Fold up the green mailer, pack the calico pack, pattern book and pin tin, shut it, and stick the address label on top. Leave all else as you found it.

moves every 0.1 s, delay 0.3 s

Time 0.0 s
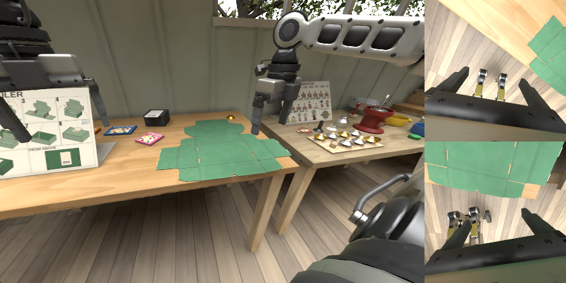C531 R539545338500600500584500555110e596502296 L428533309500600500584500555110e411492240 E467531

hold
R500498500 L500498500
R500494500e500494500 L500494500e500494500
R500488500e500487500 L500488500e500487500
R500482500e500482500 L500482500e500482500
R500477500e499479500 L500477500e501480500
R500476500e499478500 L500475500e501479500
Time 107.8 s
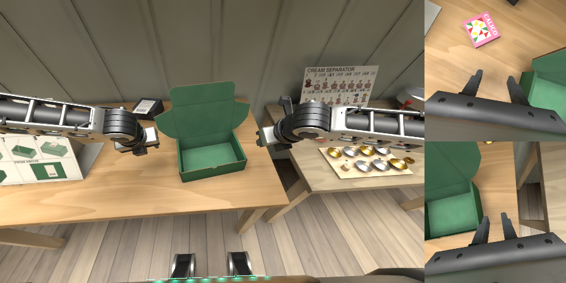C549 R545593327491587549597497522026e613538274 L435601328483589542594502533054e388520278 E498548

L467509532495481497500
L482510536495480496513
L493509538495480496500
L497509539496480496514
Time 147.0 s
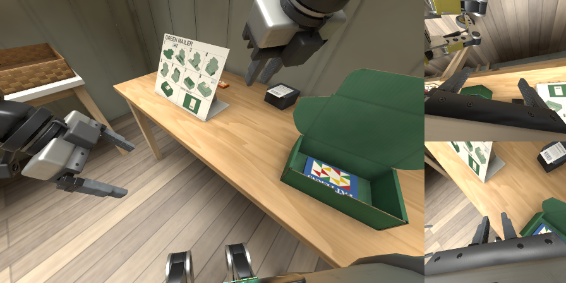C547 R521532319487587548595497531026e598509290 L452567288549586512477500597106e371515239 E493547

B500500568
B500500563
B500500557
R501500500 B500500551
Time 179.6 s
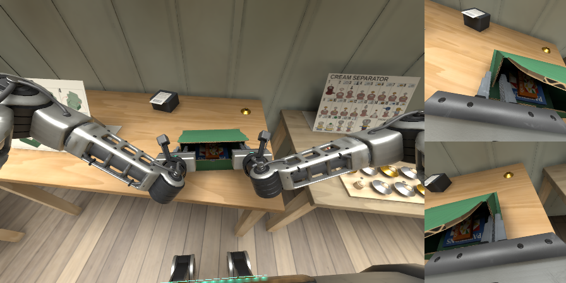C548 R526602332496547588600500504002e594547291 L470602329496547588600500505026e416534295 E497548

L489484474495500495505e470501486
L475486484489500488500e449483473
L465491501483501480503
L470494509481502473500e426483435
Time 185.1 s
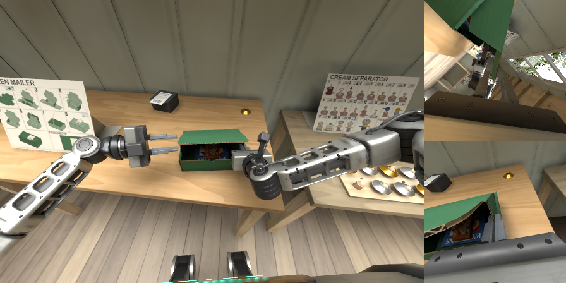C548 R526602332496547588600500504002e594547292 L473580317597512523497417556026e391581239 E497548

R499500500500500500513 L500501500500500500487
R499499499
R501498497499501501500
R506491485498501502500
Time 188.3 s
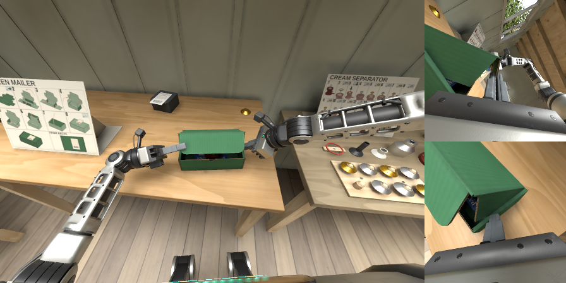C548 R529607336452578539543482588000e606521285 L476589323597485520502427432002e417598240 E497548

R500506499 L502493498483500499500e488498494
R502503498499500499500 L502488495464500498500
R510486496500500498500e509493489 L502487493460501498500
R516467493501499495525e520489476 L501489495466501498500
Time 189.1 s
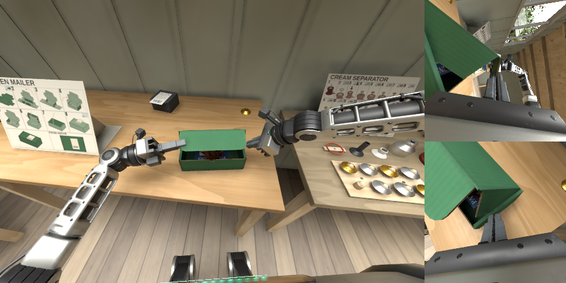C548 R533600334454580540542480588018e610519279 L477584321597493525501406467002e409595237 E497548

R478465490512491472500
R459476494509494481500
R444489497e430478536
R435497499501500497500 L499500500
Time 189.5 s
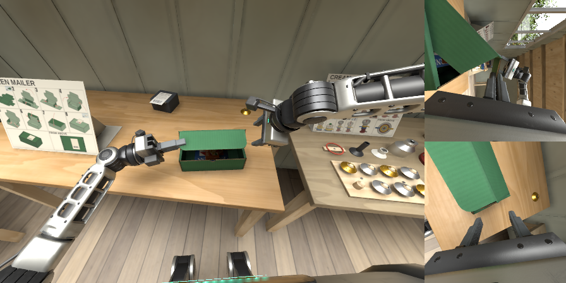C548 R533581328486585551511450586058e606510281 L477583321596494526501403475002e407594237 E497548

R433501499
R436503499
R453508501
R474511503501499501500 L500500500500500500520
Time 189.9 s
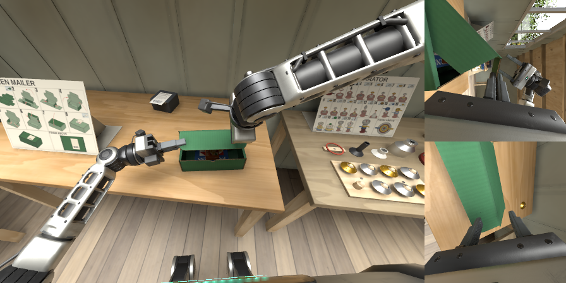C548 R510574326498582557497443582058e577500296 L477583321596494526501403475002e407594237 E497548

R490508504
L500500500
hold
L497501499
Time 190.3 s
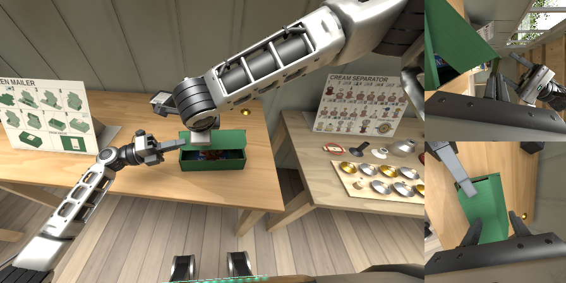C548 R490577327498582557497443582058e557503302 L477583321597494526501403475007e407594237 E497548

L481501495
L464503494501500502494
L464507509504503511500
L472509528507505520493
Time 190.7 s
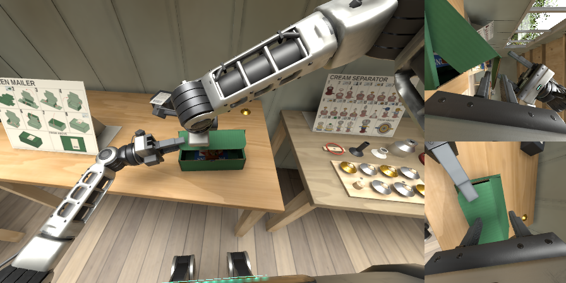C548 R489578327498582557497443582058e556504302 L476584321597494526501403475022e407594237 E497548

L482510544509506528500
L489512552510507532492
L495514557510506533500
L500517557509505532500
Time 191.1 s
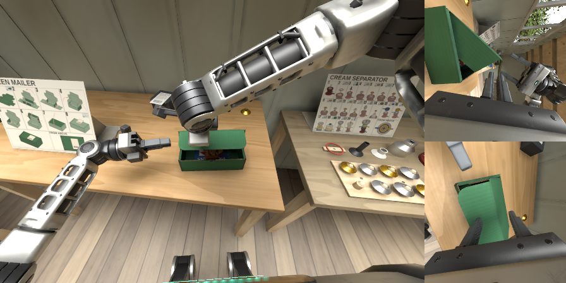C548 R489578327498582557497443582059e556504302 L463586325597508522515406469008e400588241 E497548

L511520551505502527500
L523523544502499521500
L530525539501497517500
L531524534500496515500
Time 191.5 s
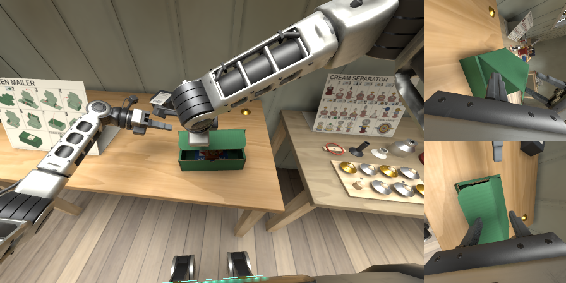C548 R489578327498582557497443582059e556504302 L460592348585549517551428453000e402575268 E497548

L520516520500497509500
L508506507
hold
hold
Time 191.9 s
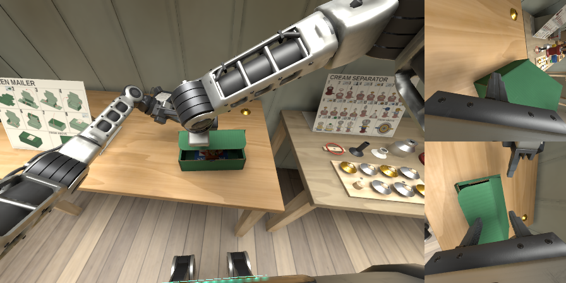C548 R489578327498582557497443582059e556504302 L471602366568570520570445454000e417568285 E497548

L501501500500500500500
L503502500
L514512497
L524522493
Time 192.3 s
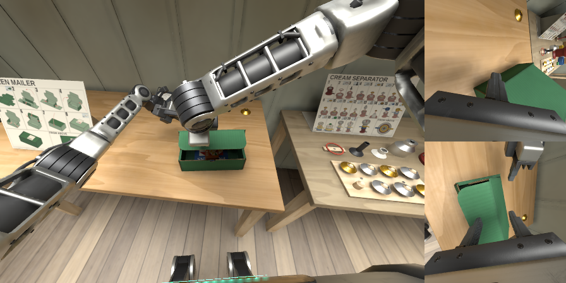C548 R489578327498582557497443582058e556504302 L472603368566572521572447454000e419567286 E497548

R499504502e496498499 L521520491
R499507505e496501500 L512512491
R498511507 L505505494
R499515508
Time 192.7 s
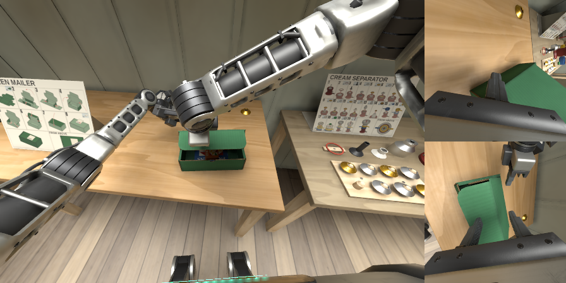C548 R489578327498582557497443582058e556504302 L478608366566572520572447454000e422569285 E497548

R499517509 L501501499
R499518508
R499519506
R499519505
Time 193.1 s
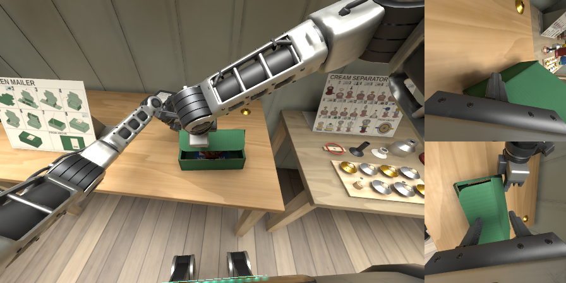C548 R489582330498582557497443582059e555506303 L481611364566572521572447454000e422572284 E497548

R499518501
R500517499
R501517497498500500500
R501518497496500500497
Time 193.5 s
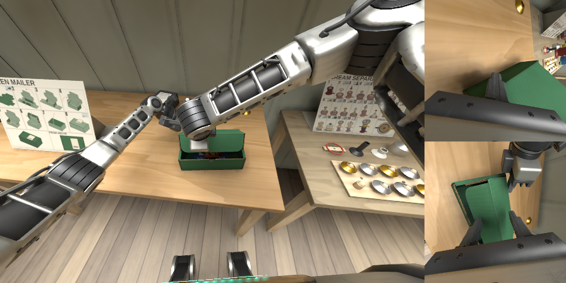C548 R488590332498582557497443582059e553511304 L481611364566572521572447454000e422572284 E497548

R501518498493500500496
R501517499490500499500
R501512502486500499500e503506501
R501510503483500499500e503506501
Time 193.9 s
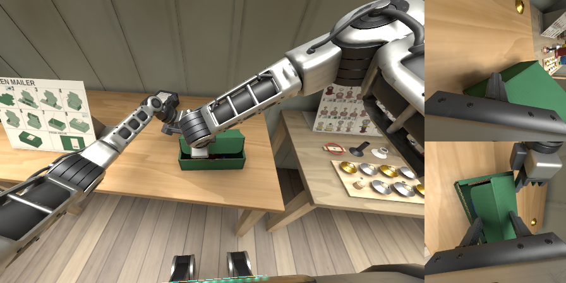C548 R488597330497584555497445583058e553515305 L481611364566572521572447454000e422572284 E497548

R501507503482500499500e503507501
R501507502482500499521
R501508498481500499500
R500508492481500499511
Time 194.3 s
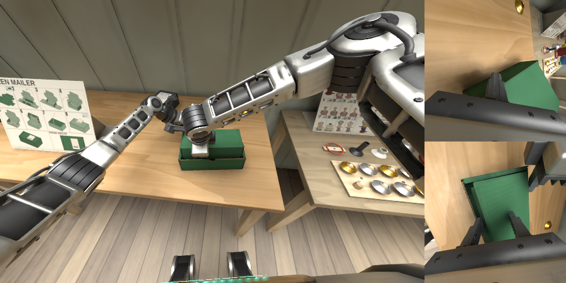C548 R488602330498592538496462592057e554518306 L481611364566572521572447454000e422572284 E497548

R500509489483500500500
R500512491487500500500
R500509494492500500500
hold
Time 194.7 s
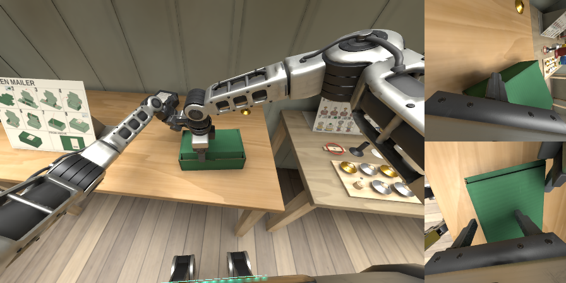C548 R489604329500599512496488599083e554523306 L481611364566572521572447454000e422572284 E497548

hold
hold
hold
hold
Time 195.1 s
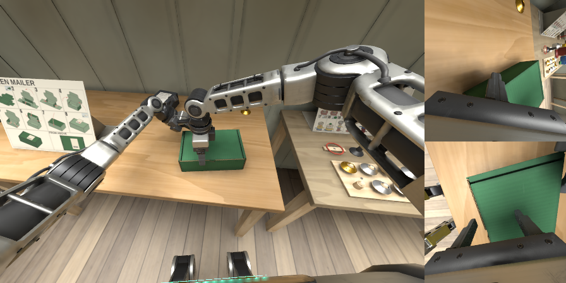C548 R489607327499600500496499600083e554527307 L481611364566572521572447454000e422572284 E497548

L499499501
hold
L500500500
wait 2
R500489499 L491489503
R503477499 L482477505
R515472500502500500500e517479498 L474467499500499500500
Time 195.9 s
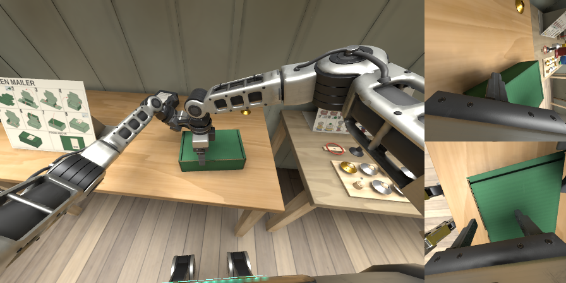C548 R489607327500600501497499600083e554527307 L481611364566572521572447454000e422572284 E497548

R528475500504500500500e529476496 L470464490500500501510e469490493
R536477500505499500500 L465466483503503507507
R536480501505499500500 L463471478505508515503
R523488501504500500500 L463480475508512524500
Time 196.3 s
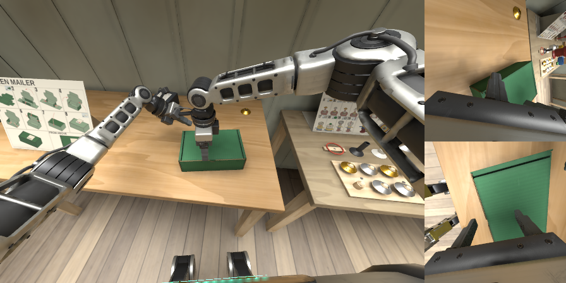C548 R493598327500600502496498600082e558522306 L472601364566572521572447455000e418569284 E497548

R508496500 L462488475512515531509
L461492476514517533500
L462491477516518533506
L463489478520518531500
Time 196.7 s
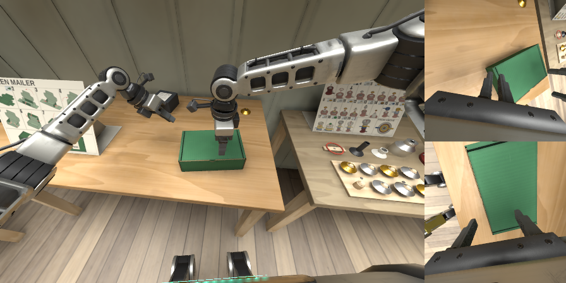C548 R505591327499600509496491600082e572515303 L456589354547585522576473441021e403563280 E497548

L464488479523518528504
L466488480525519524500
L469486482528520521500
L472485483529521518500
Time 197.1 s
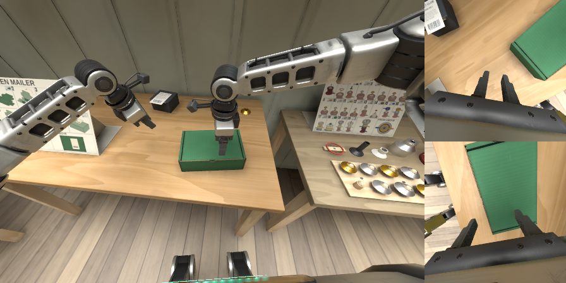C548 R505591327499600509496491600082e572515303 L440585344511591540558527423032e390556272 E497548

L474485483529521516505
L478486485526519513500
L482487486523516511500
L486489488520514509500
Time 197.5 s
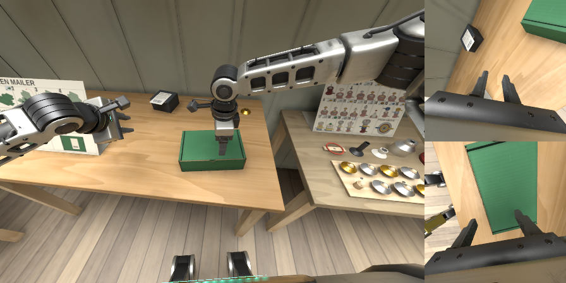C548 R505591327499600509496491600082e572515303 L426579336503568573520571433037e375549250 E497548

L493494492511509505500
hold
hold
hold
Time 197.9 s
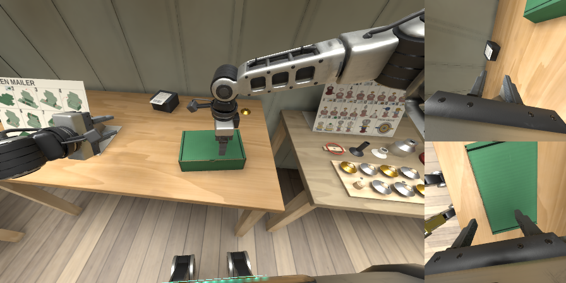C548 R505591327499600509496491600082e572515303 L419574330513543589494590457037e368533228 E497548

B500500498
B505500488
B513500471
R501501501 L501501502 B519499456
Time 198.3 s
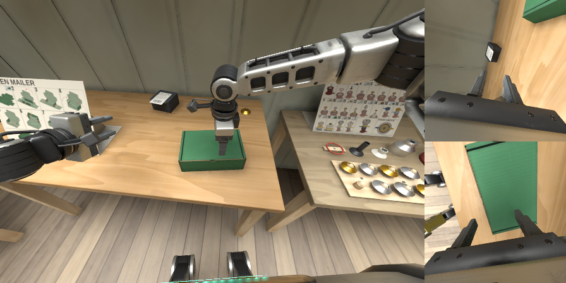C548 R505591327499600509496491600082e572515303 L419573330514542590494591458037e368531227 E497548

B521499452
R501500500 B517499460
B510500477
hold
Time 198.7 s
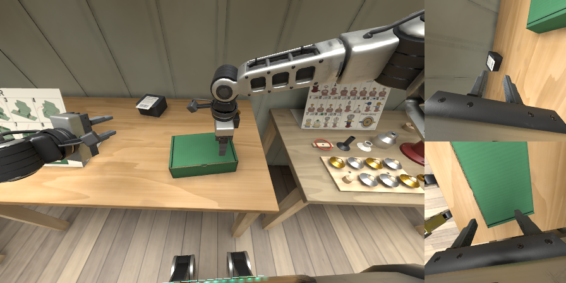C548 R505591327499600509496491600082e570515303 L419574330514542590494591458037e368531223 E497548

R499499499
hold
L500500500
hold
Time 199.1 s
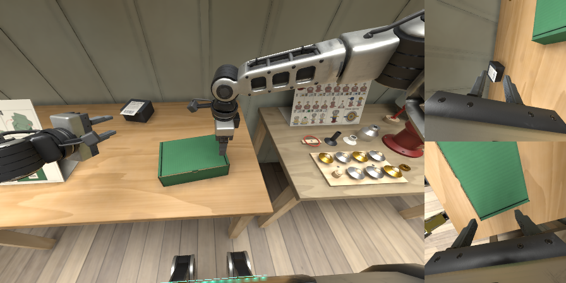C548 R505591327499600509496491600082e572515303 L419573330514542590494591458037e368531227 E497548

hold
L489511520
L479521541
L475526549
L475525547
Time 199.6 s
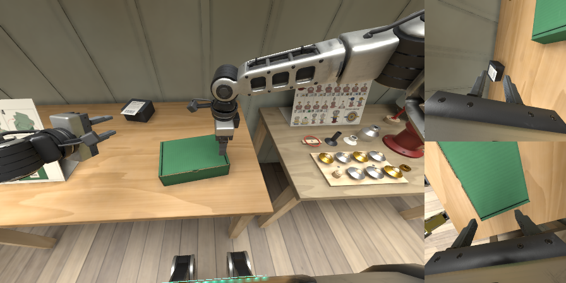C548 R505591327499600509496491600082e572515303 L419573330514542590494591458037e368531227 E497548

L477522543
L479520539
L481519536
L482518533
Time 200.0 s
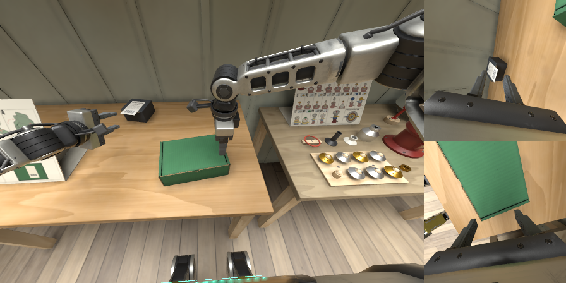C548 R505591327499600509496491600082e572515303 L409584349514542589494591458037e370544237 E497548

L483517532
L483516531500501500500
L485516530
L484514529
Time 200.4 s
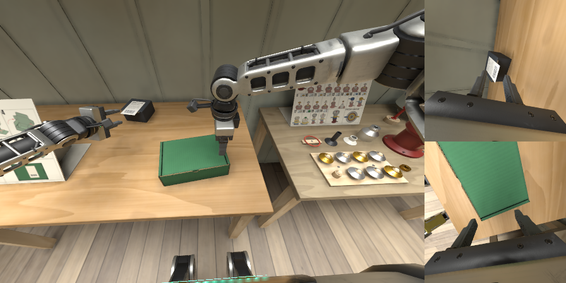C548 R505591327499600509496491600082e572515303 L401592365514542589494591458037e375550249 E497548

L488508520500499501500
L493500509
hold
hold
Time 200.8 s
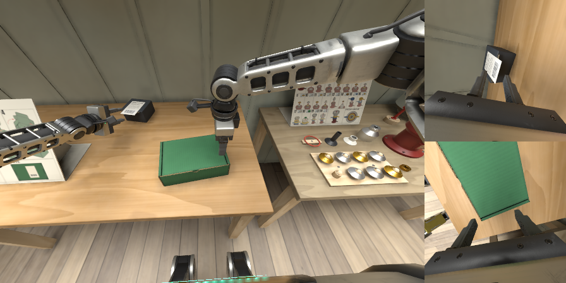C548 R505591327499600509496491600082e572515303 L394600378516542589494591458037e381545265 E497548

L500509508
L500516516
L501515519
L501511518
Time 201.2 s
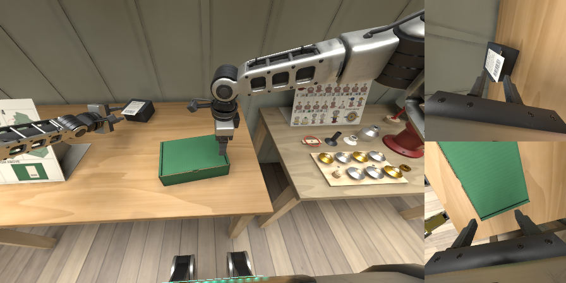C548 R505591327499600509496491600082e572515303 L393600381514542590494591458037e382543267 E497548

L501505517
L502501516500500500473
L502497512
L501496508500500501478
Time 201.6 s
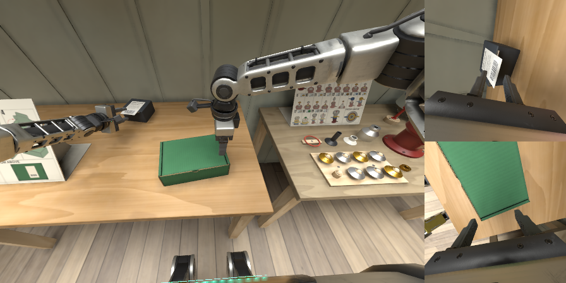C548 R505591327499600509496491600082e572515303 L393606388515542589494591458037e391545277 E497548

L500498504
L500500503
hold
hold
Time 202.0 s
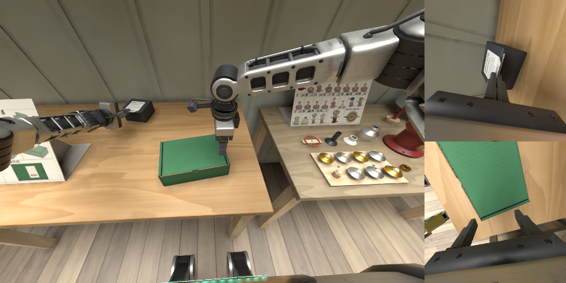C548 R505591327499600509496491600082e572515303 L393605393515542589493591458000e397545283 E497548

L500501500
hold
hold
hold
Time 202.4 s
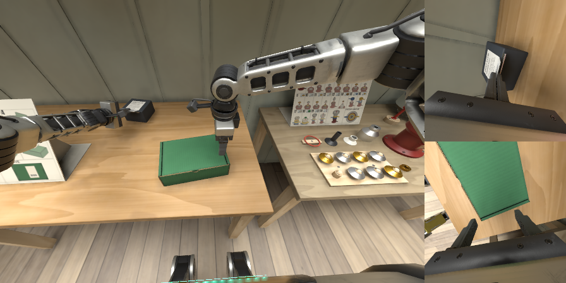C548 R505591327499600509496491600082e572515303 L394605394515542589493591458000e398545284 E497548

R507498514498497505468 L500490502
R514497528496494509460 L501480504
R517497532495493511462 L501474508
R516496531495492510478 L501473510
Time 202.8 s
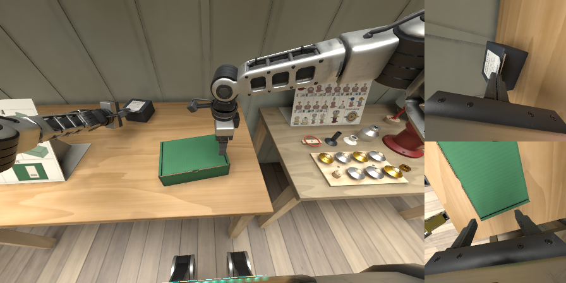C548 R505591327499600509496491600082e572515303 L394605394514542590493591458000e398545284 E497548

R515496530495493510500 L501470510
R514497527495494509500 L504470505e495480498
R509498516497496505500 L514476494499499499500e482482486
R502499505 L525483483499498499500
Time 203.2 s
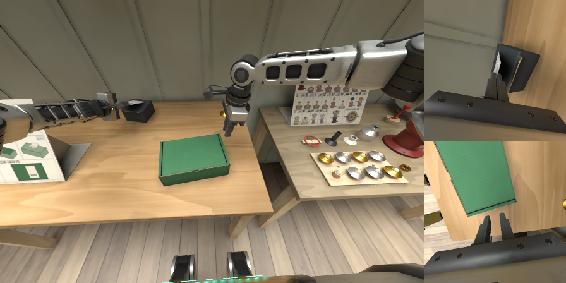C548 R512590339484599501486497599020e580521301 L394595397514542590493591458000e398538285 E497548

L536488473500498500500
R500499500501500500500 L545491466500498500500
L549491462500498500500
R500500500 L551491460500498500500
